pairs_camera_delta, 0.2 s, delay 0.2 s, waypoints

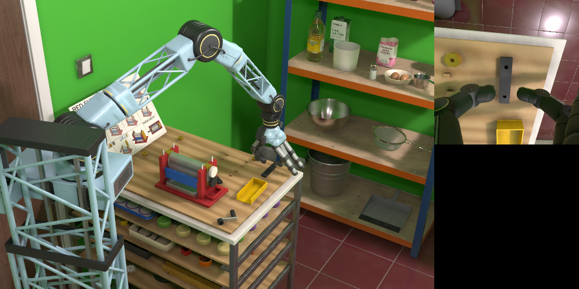R 213 78 2412, 3 87 49, 85 24 -48, 32, tips 0 -29 158, 30 123 158, 0 26 160, -30 124 157. Base. Camera 1347, 0 -86 -51

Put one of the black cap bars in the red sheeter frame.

position x=+0 y=+28 z=+16 rotation rx=-0.1 ry=+0.0 rz=+0.0 grip=+1 thumb thumb_x=+0 thumb_y=+0 thumb_z=+0 index index_x=+0 index_y=+2 index_z=-2 middle middle_x=+0 middle_y=+0 middle_z=+0 ring ring_x=+0 ring_y=+1 ring_z=+1 | base forward=+0 left=+0 turn_left=+0.0
